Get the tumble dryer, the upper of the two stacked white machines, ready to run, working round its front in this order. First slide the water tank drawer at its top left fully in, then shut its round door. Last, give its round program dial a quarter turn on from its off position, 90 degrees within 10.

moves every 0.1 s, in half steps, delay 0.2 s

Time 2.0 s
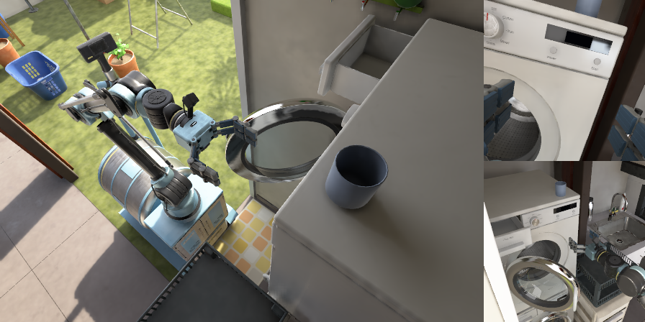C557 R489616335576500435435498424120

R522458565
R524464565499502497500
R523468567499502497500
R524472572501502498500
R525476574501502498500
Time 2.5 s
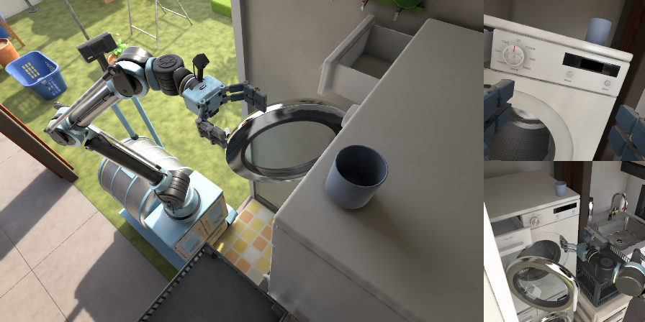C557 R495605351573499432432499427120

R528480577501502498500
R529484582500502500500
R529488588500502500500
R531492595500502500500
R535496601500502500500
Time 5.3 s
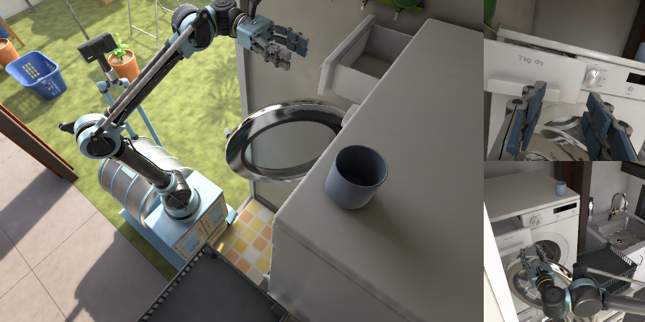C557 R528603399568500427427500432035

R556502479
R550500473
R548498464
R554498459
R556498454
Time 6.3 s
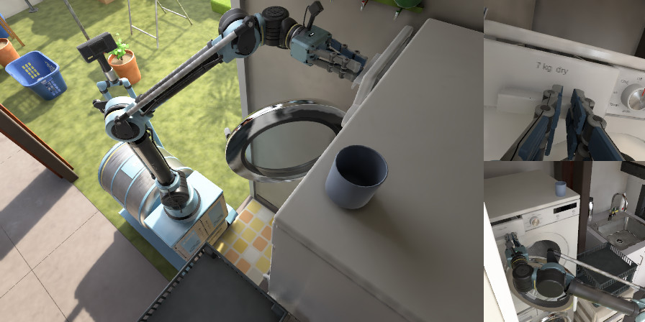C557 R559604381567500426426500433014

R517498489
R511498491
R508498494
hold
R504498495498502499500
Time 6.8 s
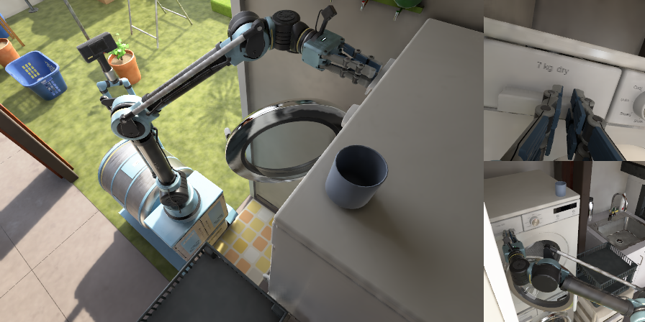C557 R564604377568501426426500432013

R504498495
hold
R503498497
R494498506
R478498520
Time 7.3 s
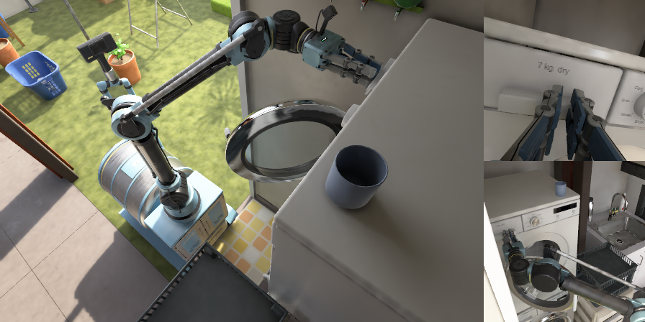C557 R564604377568501426426500432013

R453498545498504499500
R431500565
R421504576500504500500
R415510574500506500500
R415516574500506500500
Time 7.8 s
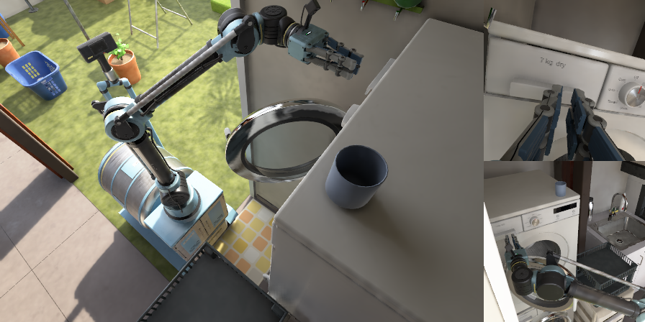C557 R551604389566500425425500434014

R413520574500506500500
R413526569502506501500
R412532565502506501500
R408540557500506500500
R409548549499508502500
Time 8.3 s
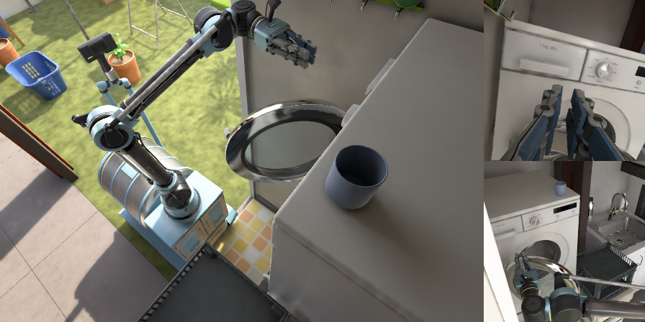C557 R528611407562500422422500438014

R410556534501510503500
R412564521502510501500
R420568498500510500500
R430568476500510500500
R446560454502510501500
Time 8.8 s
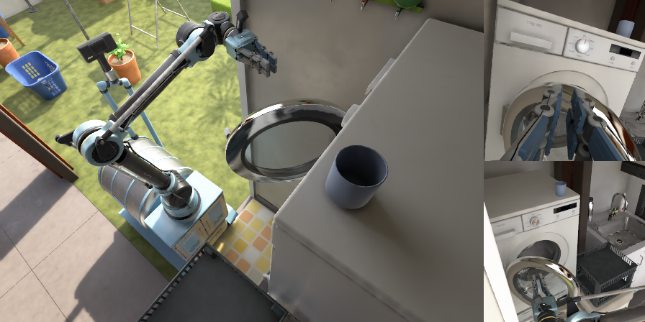C557 R506626414557499418418500443014

R460550444501508503500
R474538440501506503500
R480528440502506501500
R487518445
R490512448500502500500
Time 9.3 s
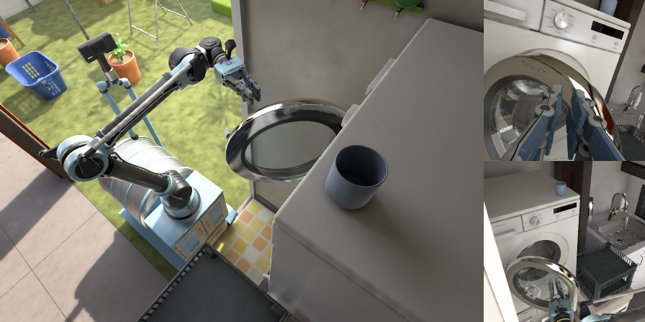C557 R496639399551500414414500449014

R492506449
R497500446500498500500
R500498439500494500500
R503498431500492500500
R506498422500492500500
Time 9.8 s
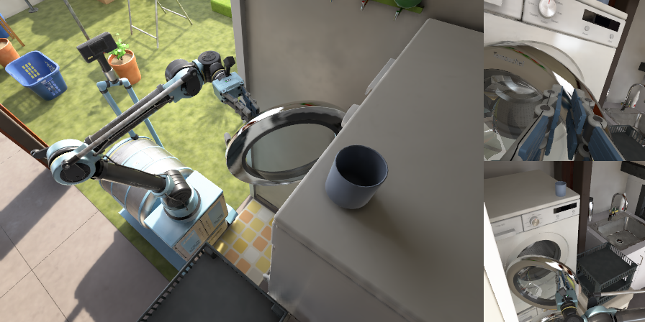C557 R496641383552500415415500448014

R512498415500492500500
R517498415500492500500
R520498418500490500500
R528498419500490500500
R534498419500490500500
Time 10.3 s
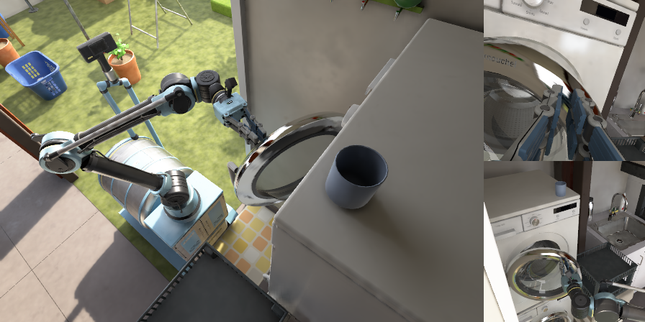C557 R501641360558500418418500442014

R539498423500490500500
R540498427498492499500
R538498439498492499500
R533498452500494500500
R527498465500496500500
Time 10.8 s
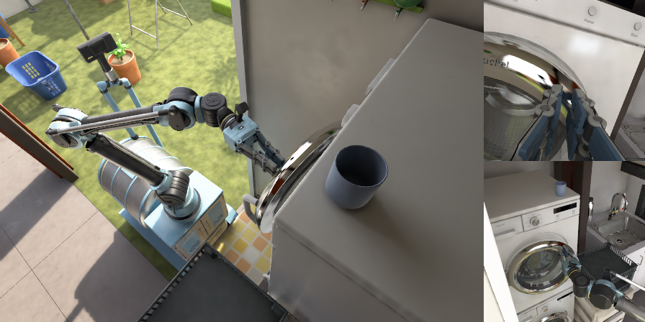C557 R511641339564500423423500436014

R524496474500496500500
R519496481
R514498484500498500500
R513498487500498500500
R512498489
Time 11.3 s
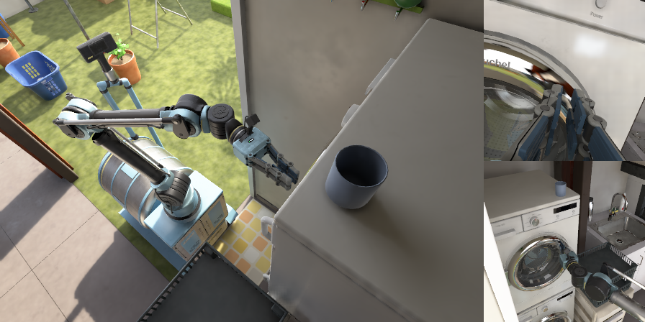C557 R517641331567500425425500433014

R506498494
hold
hold
R500490506499500502500
R494480517497498503522
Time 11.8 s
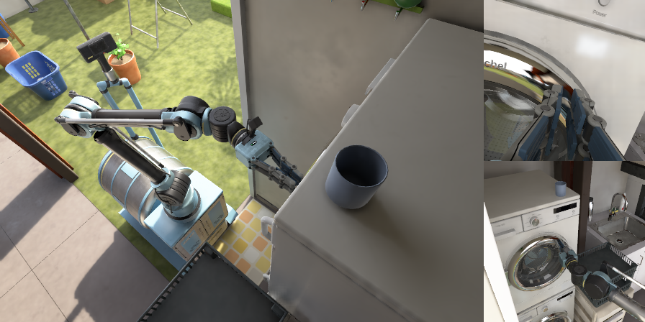C557 R519641330567500426426500433013

R488460536492496506500
R484444554490496509540
R490432564489494513530
R501426566487492513529
R513422561485492512500
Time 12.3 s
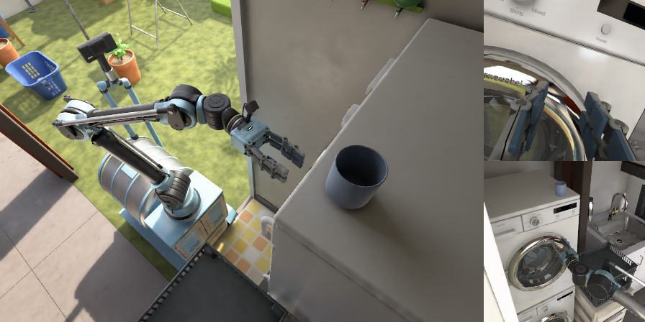C557 R516630340570501429429490430057

R523420555485492512500
R537422545485492512500
R545428535486494510500
R552438520487494508500
R554450508489494507500
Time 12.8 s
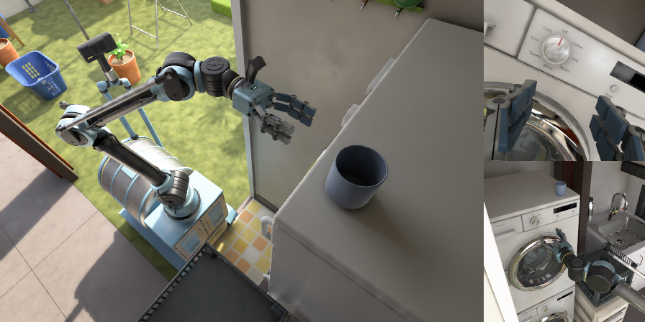C557 R524610352574501433436473428078

R552464497490494505500
R546474488492496504500
R540484482
R534490480
R527494482
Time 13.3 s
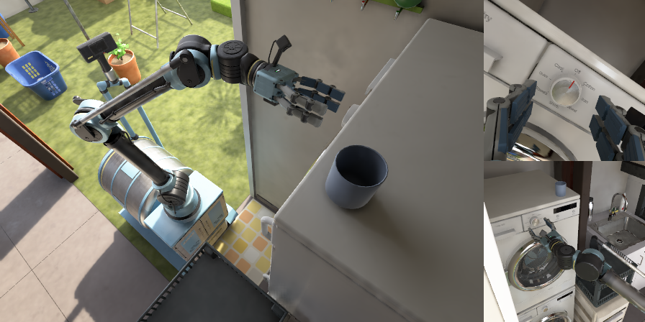C557 R538602350577501436440465428078

R523498483498500499484
R520500486
R514498490500500500500
R506496496
hold
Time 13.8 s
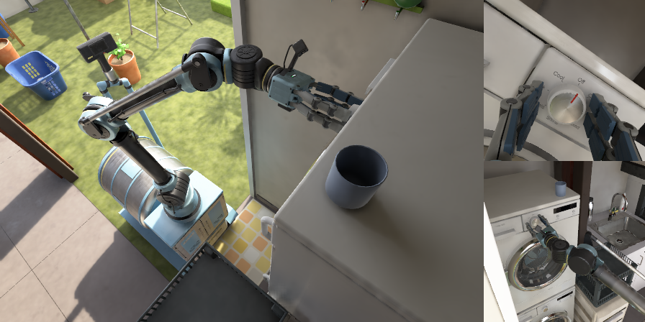C557 R544602345577500436440465428062

hold
R499498504500500500477
hold
hold
hold
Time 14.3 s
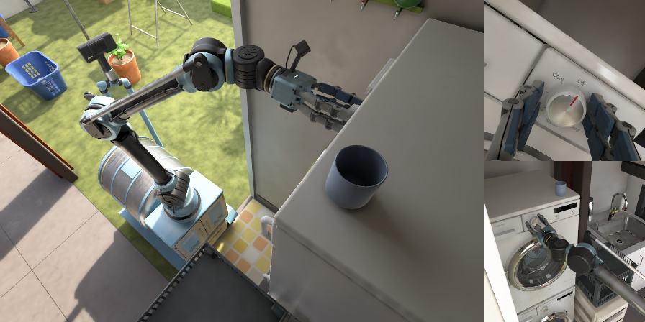C557 R544601344576500436440465428049

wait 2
R502500507515498486500
R502500507536498470500
R502500507556498454500
R502500507572498440500
R502500507580498434500
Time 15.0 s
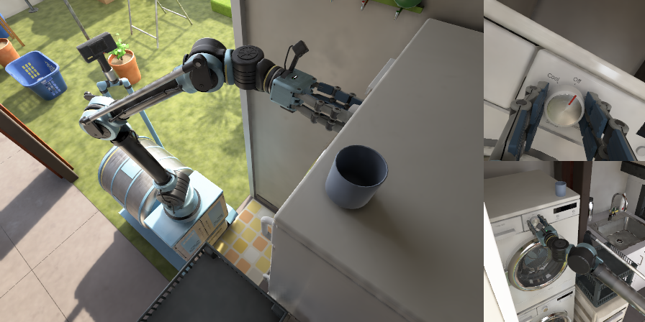C557 R544601344577500436436487424049

R502500507582498433500
R502500507582498433500
R502500507580498434500
R502498507566498444500
R502498507550498460529
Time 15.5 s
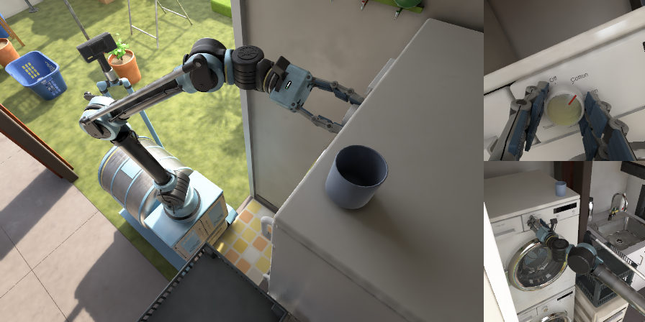C557 R544601344576500435456573448049

R502498507527498478500
R502498507
hold
hold
hold
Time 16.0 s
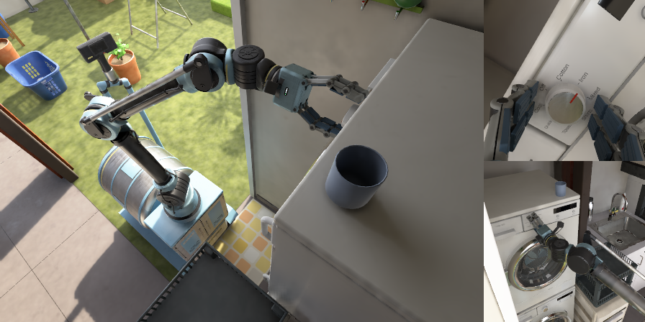C557 R545601345577500436477594473078

R488498511
R476498519500500500518
R460498535
R446498545500500500536
R432498557
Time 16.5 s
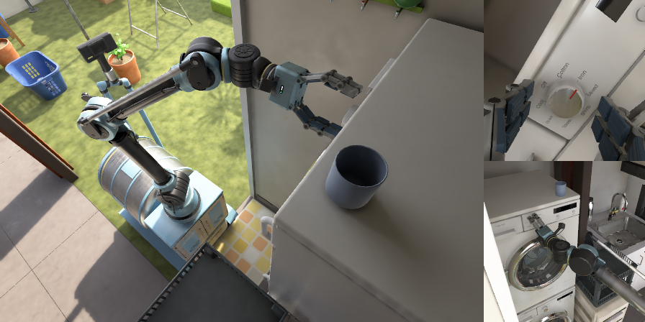C557 R540601348577500436477593473095

R428500562
R428498562
R437498554
R454498541
R471498528
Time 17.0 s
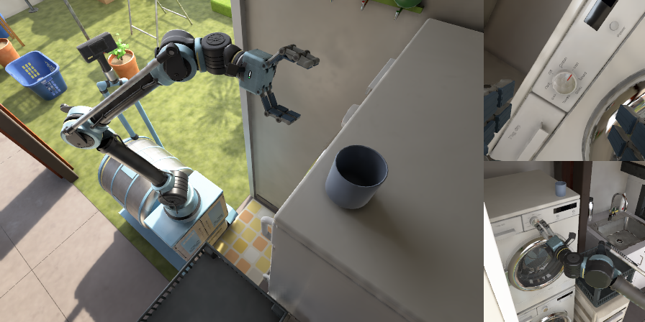C557 R522601363577500436477594473119

R486498516
hold
hold
hold
R497498503
hold
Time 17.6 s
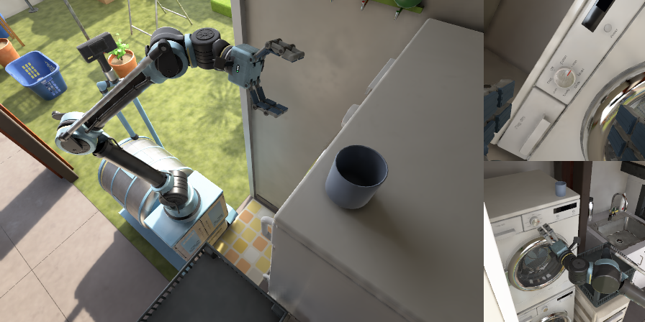C557 R519601366577500436477594473119

hold
hold
hold
hold
hold
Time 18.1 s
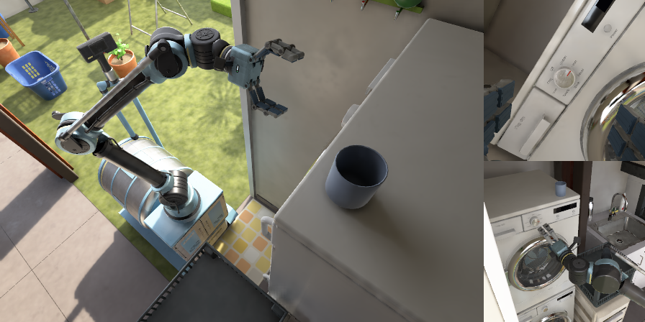C557 R518601366577500436477594473119

hold
hold
hold
hold
hold
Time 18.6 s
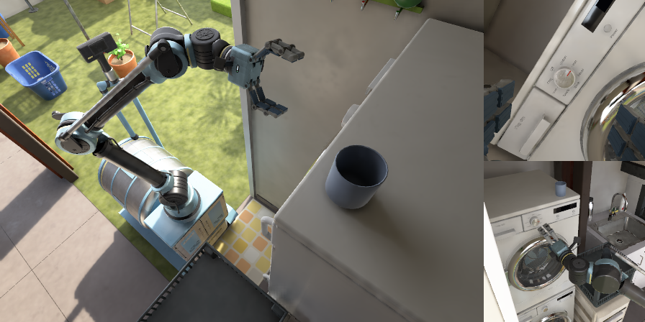C557 R519601366577500436477594473119

done
